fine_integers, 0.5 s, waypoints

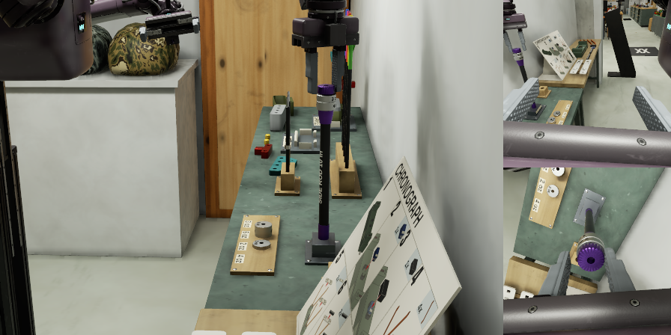R 612 -239 330, 0 0 -100, 92 39 0, 38. L 296 156 382, 9 -99 -7, -99 -8 -14, 110. Base. Camera 478 -1564 583, 0 96 -29, 100 0 -1
61242,-23930,32979,-17275,-26213,64,3814,29643,15647,38228,12656,-13244,13386,11000,0,0,0

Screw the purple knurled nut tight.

61264,-23905,32955,-17329,-26175,59,14,29675,15677,38210,12661,-13253,13383,11000,5,-2,1
